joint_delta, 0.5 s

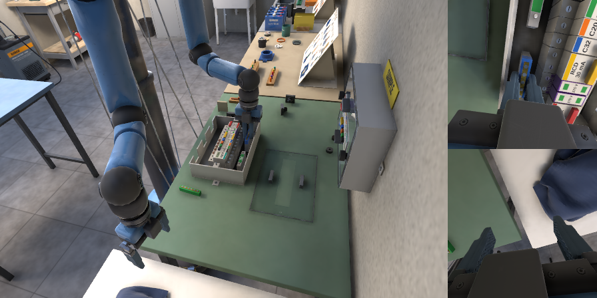R joints 48 11 96 0 -107 -48, 361 -528 131, 0 0 -100, 0 -100 0, 94. L joints -28 -3 100 6 -93 -52, 383 29 61, 2 -12 -99, -99 -17 0, 13. Torso joints 831. Base. Camera 720 -727 738, -38 64 -67, 89 45 -8

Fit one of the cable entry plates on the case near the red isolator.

R500501499500500500500 L500500501500499500511 B500500500
